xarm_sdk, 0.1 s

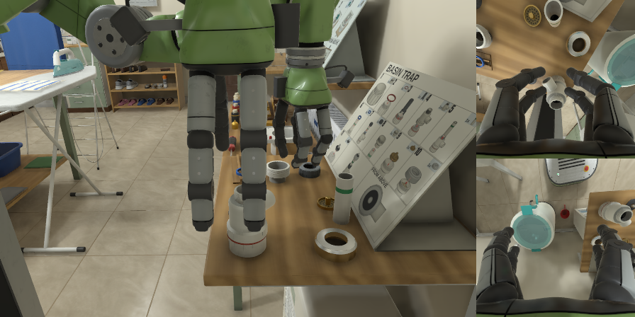R 364 -187 264, 0 0 -100, 14 99 0, 126, tips 18 -74 147, 18 74 147, -18 74 147, -18 -74 147. L 491 63 166, -1 1 -100, 23 -97 -1, 32, tips 18 24 147, 18 -24 146, -18 -23 147, -18 24 146. Base. Camera 348 -464 394, 6 91 -40, 100 -8 -3
right.set_servo_cartesian([364.2, -187.2, 264.4, -179.9, 0.0, 172.2])
right.set_gripper_position(850)
right.move_thumb(18.4, -73.8, 146.7)
right.move_index(18.4, 73.7, 146.7)
right.move_middle(-18.4, 73.7, 146.7)
right.move_ring(-18.4, -73.6, 146.7)
left.set_servo_cartesian([491.3, 63.5, 165.9, -179.5, 0.6, 13.2])
left.set_gripper_position(213)
left.move_thumb(18.4, 23.8, 146.7)
left.move_index(18.4, -23.9, 146.5)
left.move_middle(-18.4, -23.2, 146.5)
left.move_ring(-18.4, 23.7, 146.2)
base.move(0.0, 0.0, 0.0)

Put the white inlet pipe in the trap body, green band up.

right.set_servo_cartesian([364.1, -187.1, 264.1, -179.9, 0.0, 172.2])
left.set_servo_cartesian([543.6, 78.4, 156.1, -179.6, 0.2, 37.7])
left.set_gripper_position(215)
left.move_thumb(18.0, 23.9, 146.3)
left.move_index(18.4, -24.4, 146.3)
left.move_middle(-18.4, -23.6, 146.6)
left.move_ring(-18.4, 23.7, 146.1)
base.move(0.2, -0.1, 0.0)
